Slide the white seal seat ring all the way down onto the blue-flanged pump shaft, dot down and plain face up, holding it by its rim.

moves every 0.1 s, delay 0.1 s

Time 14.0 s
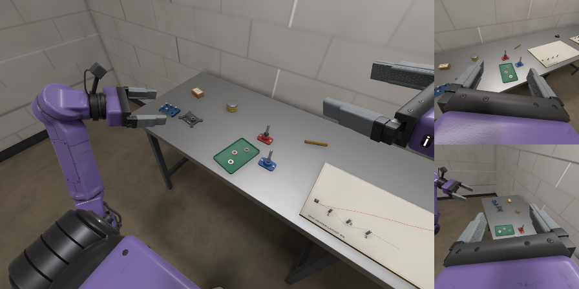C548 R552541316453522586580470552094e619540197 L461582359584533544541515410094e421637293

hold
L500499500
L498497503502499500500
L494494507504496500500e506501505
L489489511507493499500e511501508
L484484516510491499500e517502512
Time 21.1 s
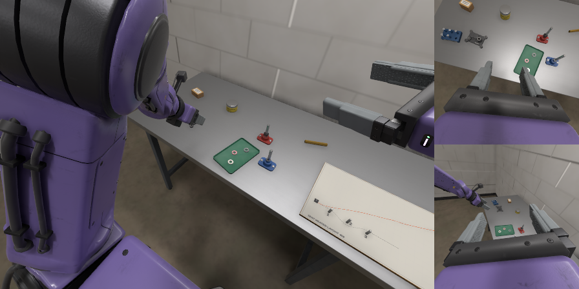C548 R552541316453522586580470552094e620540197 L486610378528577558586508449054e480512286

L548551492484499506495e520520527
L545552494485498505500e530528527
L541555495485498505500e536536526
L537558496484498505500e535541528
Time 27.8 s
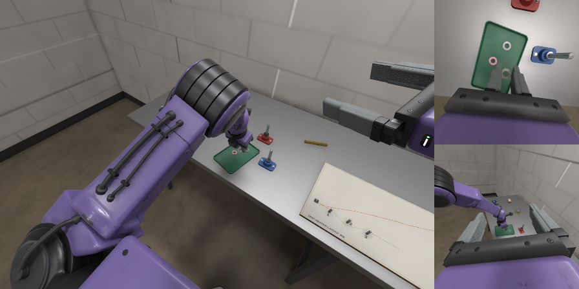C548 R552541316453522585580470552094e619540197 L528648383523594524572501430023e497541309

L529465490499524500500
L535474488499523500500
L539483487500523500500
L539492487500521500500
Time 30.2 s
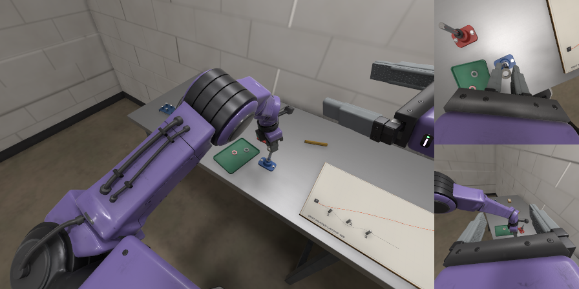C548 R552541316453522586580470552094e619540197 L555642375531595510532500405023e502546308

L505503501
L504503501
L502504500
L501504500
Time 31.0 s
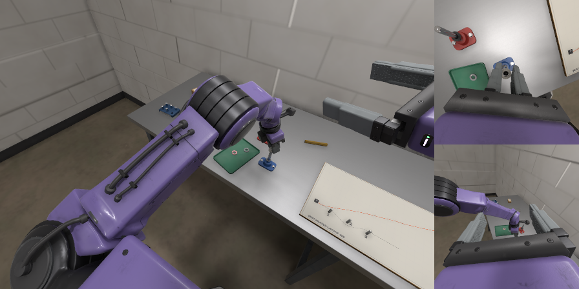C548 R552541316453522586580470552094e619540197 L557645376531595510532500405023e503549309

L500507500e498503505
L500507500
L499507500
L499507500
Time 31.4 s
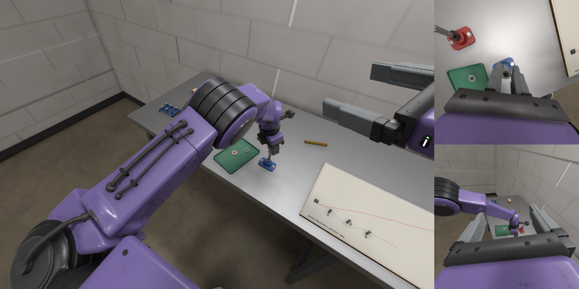C548 R552541316453522585580470552094e619540197 L557647376531595510532500405023e502550310

L499507500
L500507500
L500507500
L500507500
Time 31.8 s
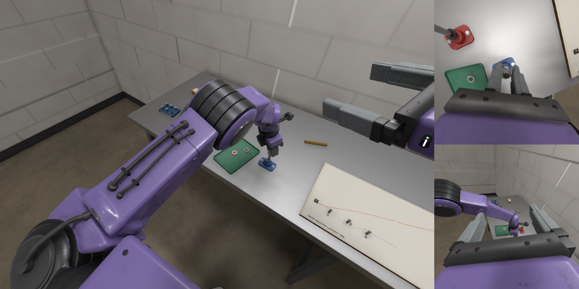C548 R552541316453522586580470552094e619540197 L557650376531595510532500405023e502552311

L500506500
L500506500
L500507500
L500507500
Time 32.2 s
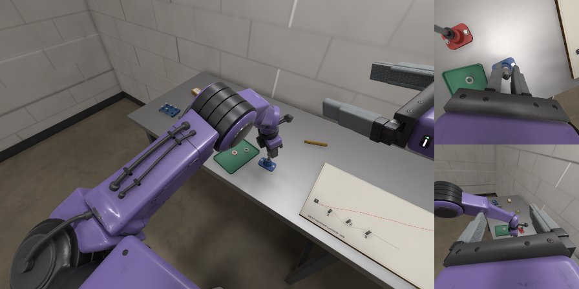C548 R552541316453522586580470552094e619540197 L557652376531595510532500405023e503553312

L500507500
L500507500
L499507500
L499507500
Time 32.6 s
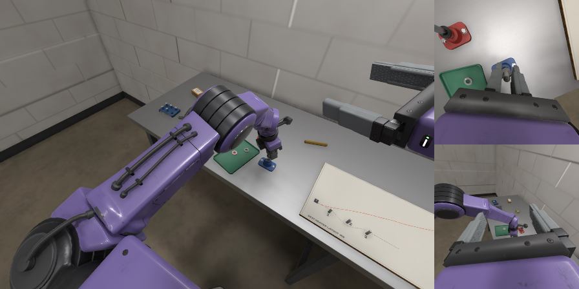C548 R552541316453522586580470552094e619540197 L557655376531594510532500405023e503555312

L499507500
L500507500
L500507500
L500507500
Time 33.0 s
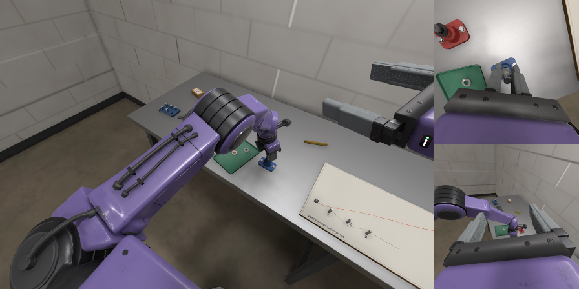C548 R552541316453522586580470552094e619540197 L557657376531595510532500405023e503556313

L500507500
L500506500
L500505500
L500504500
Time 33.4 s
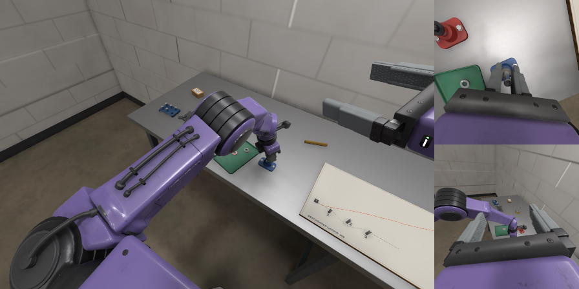C548 R552541316453522586580470552094e619540197 L557659376531594510532500405023e503558313

hold
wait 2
L500500501
hold
hold
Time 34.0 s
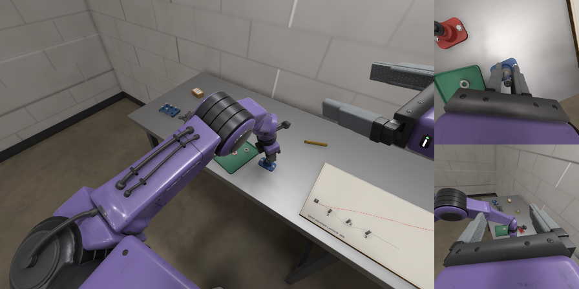C548 R552541316453522586580470552094e619540197 L557659376531595510532500405023e503558313

hold
L500500500
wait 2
R500500500
L500500500500500500519
hold
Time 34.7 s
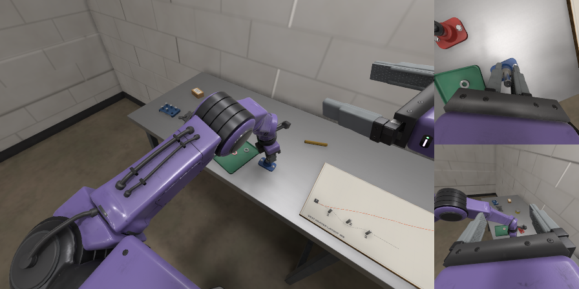C548 R552541316453522586580470552094e619540197 L557659376531594510532500405037e503558313

hold
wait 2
L498497499
L497492499500500500508
L494482498
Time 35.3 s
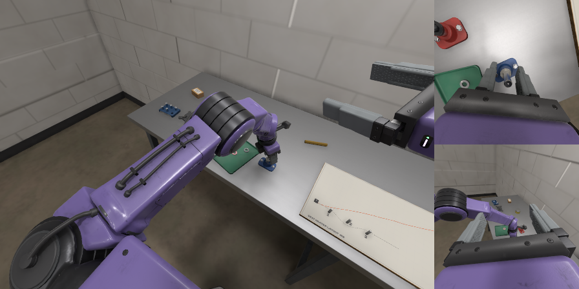C548 R552541316453522585580470552094e619540197 L557659376531595510532500405042e503557313

L491471497500500500516
L487458495
L485447494500500500518
L485445494
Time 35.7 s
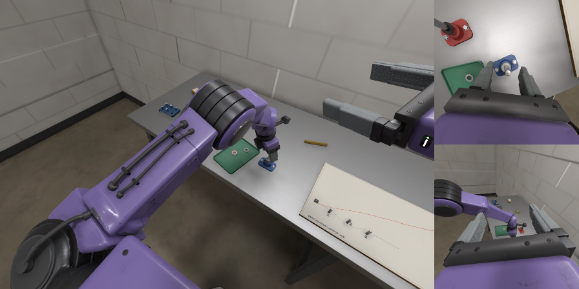C548 R552541316453522585580470552094e619540197 L553648375531594511532500405060e501546309

L486450495
L488461496
L491472497
L495483498
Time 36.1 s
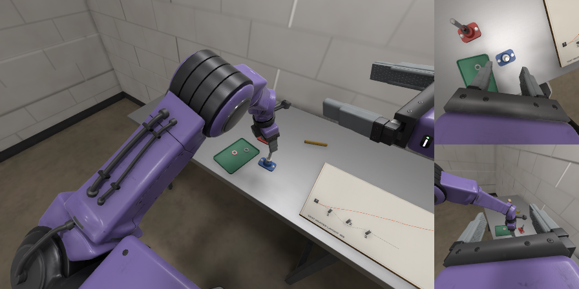C548 R552541316453522585580470552094e619540197 L549632373531594511532501405060e498536304

hold
hold
L500499500
hold
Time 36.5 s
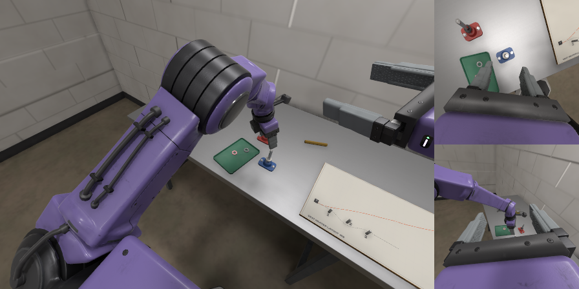C548 R552541316453522586580470552094e619540197 L548629373531594511532500405060e498534303

hold
hold
hold
hold
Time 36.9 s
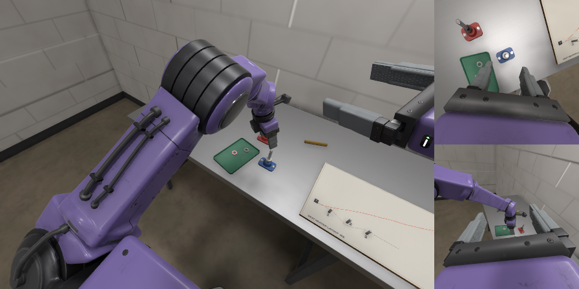C548 R552541316453522586580470552094e619540197 L548629373531594511532500405060e498534303

hold
hold
hold
hold
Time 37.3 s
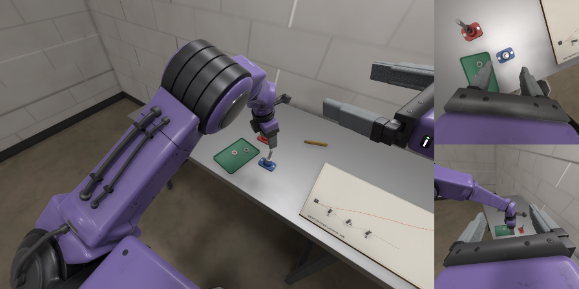C548 R552541316453522586580470552094e619540197 L548629373531594511532500405060e498534303

done
